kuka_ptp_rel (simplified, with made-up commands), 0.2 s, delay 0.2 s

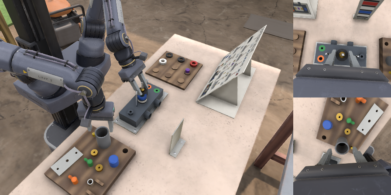R joints 24 30 37 85 -39 78 -100, 501 -259 132, 0 -1 -100, -86 -51 0, 66. L joints -37 34 -1 99 -51 43 -112, 511 -4 122, 50 1 -86, 1 -100 0, 39. Torso joints 436. Base. Camera 890 -570 806, -36 57 -73, 84 54 1

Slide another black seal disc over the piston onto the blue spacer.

L: PTP_REL {A1 -0.08, A2 0.60, A3 -0.43, A4 0.47, A5 -0.74, A6 -0.95, A7 0.98}
L: GRIP(27.3)
